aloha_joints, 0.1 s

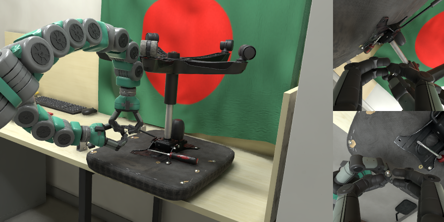R joints 31 17 -16 10 19 28 52, 731 -322 169, 0 0 -100, 50 -87 0, 15, tips 0 -17 129, 12 15 131, -12 15 130. L joints -27 18 -12 25 4 -20 -117, 743 -319 155, 75 -65 -13, 57 53 63, 0, tips 0 7 128, 12 -5 129, -12 -7 130. Camera -406 -931 591, 90 36 -25, 39 -92 7
[-0.463, 0.322, -0.208, 0.433, 0.075, -0.342, -2.050, 0.00, 0.000, 0.007, 0.128, 0.012, -0.005, 0.129, -0.012, -0.007, 0.130, 0.549, 0.295, -0.271, 0.177, 0.337, 0.495, 0.903, 0.12, 0.000, -0.017, 0.129, 0.012, 0.015, 0.131, -0.012, 0.015, 0.130]

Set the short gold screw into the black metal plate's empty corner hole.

[-0.463, 0.322, -0.208, 0.433, 0.075, -0.342, -2.050, 0.00, 0.000, 0.006, 0.127, 0.012, -0.004, 0.129, -0.012, -0.004, 0.129, 0.549, 0.296, -0.271, 0.175, 0.336, 0.495, 0.906, 0.08, 0.000, -0.014, 0.129, 0.012, 0.012, 0.131, -0.012, 0.012, 0.130]
